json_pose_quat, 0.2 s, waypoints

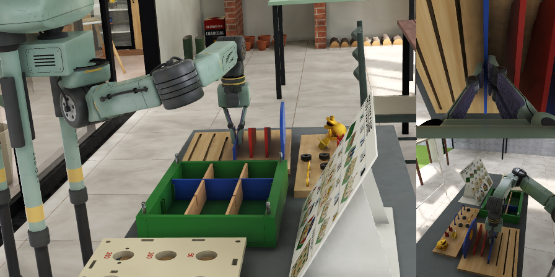R 581 160 56, 0 0 -100, 100 6 0, 5. Base. Camera 876 -1640 611, -20 94 -29, 98 18 -7
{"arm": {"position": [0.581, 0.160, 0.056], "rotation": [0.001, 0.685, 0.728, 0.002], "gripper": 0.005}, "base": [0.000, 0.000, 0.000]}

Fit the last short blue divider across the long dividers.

{"arm": {"position": [0.581, 0.160, 0.095], "gripper": 0.000}, "base": [-0.001, 0.000, 0.000]}
